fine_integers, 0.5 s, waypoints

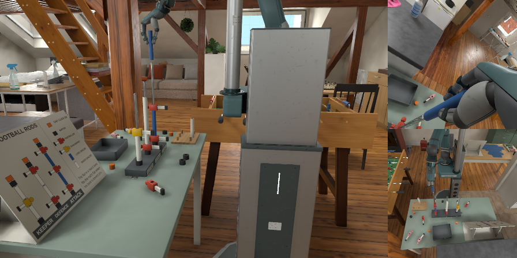R 189 537 518, 0 0 -100, 26 97 0, 11, tips 15 32 124, 21 59 125, 4 57 125. Base. Camera -1102 175 504, 95 13 -28, 13 -99 0
18869,53692,51813,4044,31128,-41,1143,1516,3179,12410,2140,5894,12510,384,5750,12522,0,0,0

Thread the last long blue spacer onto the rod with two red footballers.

18752,53608,51284,4066,31105,-36,0,1622,4303,12103,2077,5174,12276,414,5342,12332,-2,0,2
